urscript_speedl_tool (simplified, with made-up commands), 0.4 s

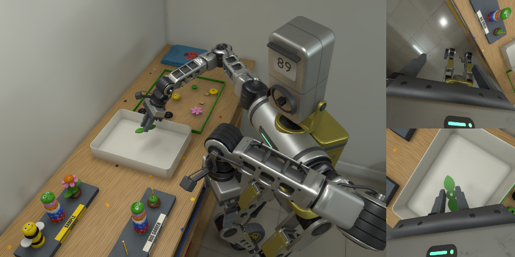R -200 946 1010, -45 87 -21, -43 0 90, 24. L 63 669 448, 0 100 0, -33 0 95, 110. Base. Camera 1069, 0 69 73, 100 -1 0

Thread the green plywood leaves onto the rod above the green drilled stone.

right: speedl(in_tool([0.084, -0.228, 0.014, 0.27, 0.01, -0.46]), a=5)
right: rq_move(218)
left: speedl(in_tool([0.000, 0.000, 0.000, 0.00, 0.00, 0.00]), a=5)
left: rq_move(0)
set_base([0.000, 0.000, 0.000])
